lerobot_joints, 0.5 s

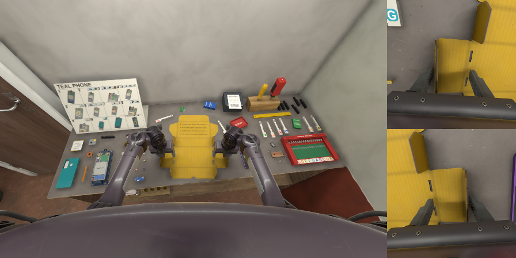R joints 7 3 -5 73 -43 -75 47, 459 -149 827, 0 10 -99, -1 -99 -10, 70. L joints 9 5 -7 71 -47 -74 51, 460 145 827, -1 -11 -99, -1 -99 11, 70. Torso joints 914. Base. Head 0 57. Camera 128 0 1611, 54 0 -84, 0 -100 0
{"right_j1.pos": 7.3, "right_j2.pos": 3.4, "right_j3.pos": -4.7, "right_j4.pos": 72.9, "right_j5.pos": -43.0, "right_j6.pos": -75.4, "right_j7.pos": 46.7, "right_grip.pos": 64, "left_j1.pos": 8.8, "left_j2.pos": 4.6, "left_j3.pos": -6.7, "left_j4.pos": 71.3, "left_j5.pos": -46.9, "left_j6.pos": -74.1, "left_j7.pos": 51.3, "left_grip.pos": 63, "t1.pos": 914.4, "forward.pos": 0.0, "left.pos": 0.0, "turn_left.pos": 0.0, "pan.pos": 0.0, "tilt.pos": 57.3}

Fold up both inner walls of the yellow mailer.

{"right_j1.pos": 8.4, "right_j2.pos": 5.3, "right_j3.pos": -8.8, "right_j4.pos": 70.0, "right_j5.pos": -39.6, "right_j6.pos": -73.4, "right_j7.pos": 46.7, "right_grip.pos": 64, "left_j1.pos": 10.1, "left_j2.pos": 6.3, "left_j3.pos": -10.8, "left_j4.pos": 68.5, "left_j5.pos": -43.2, "left_j6.pos": -72.2, "left_j7.pos": 50.9, "left_grip.pos": 63, "t1.pos": 914.6, "forward.pos": -0.4, "left.pos": 0.0, "turn_left.pos": 0.0, "pan.pos": 0.1, "tilt.pos": 57.3}
